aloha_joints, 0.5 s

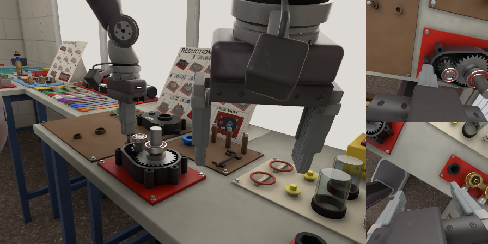R joints 55 11 26 106 26 42 -116, 308 -431 1057, 23 19 -95, 65 -76 0, 94. L joints -35 30 28 90 1 32 35, 395 -45 961, 0 -1 -100, 1 -100 1, 0. Torso joints 780. Base. Camera 82 -561 1168, 66 69 -30, 73 -69 3
[-0.605, 0.520, 0.493, 1.565, 0.012, 0.559, 0.609, 0.00, 0.965, 0.186, 0.461, 1.842, 0.460, 0.737, -2.033, 1.00, 0.780, 0.000, 0.000, 0.000]

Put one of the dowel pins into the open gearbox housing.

[-0.605, 0.554, 0.510, 1.552, 0.013, 0.523, 0.607, 0.00, 0.964, 0.188, 0.460, 1.840, 0.459, 0.737, -2.030, 1.00, 0.780, 0.000, 0.000, 0.000]
